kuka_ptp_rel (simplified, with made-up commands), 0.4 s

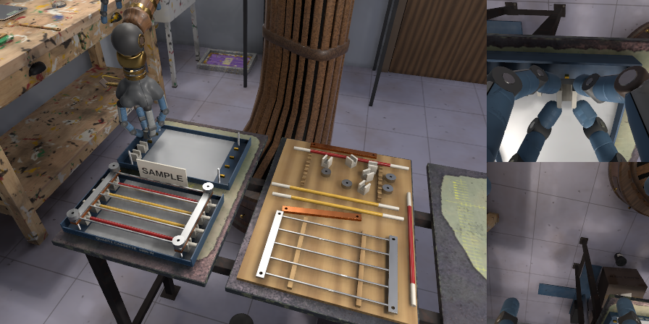R joints 84 65 -101 133 64 -100 -41, 462 -353 236, 0 0 -100, 0 100 0, 195, tips 0 -110 179, 109 0 179, 0 109 179, -109 0 179. L joints -54 72 112 84 -73 -67 44, 683 114 57, 0 1 -100, -16 -99 0, 27, tips 0 22 177, 24 0 178, 0 -24 178, -22 0 177. Torso joints 491. Camera 1049 1027 730, -48 -59 -65, -77 63 -1

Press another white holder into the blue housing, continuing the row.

L: PTP_REL {A1 0.37, A2 -0.96, A3 0.32, A4 -1.27, A5 0.64, A6 0.65, A7 0.39}
L: GRIP(11.9)
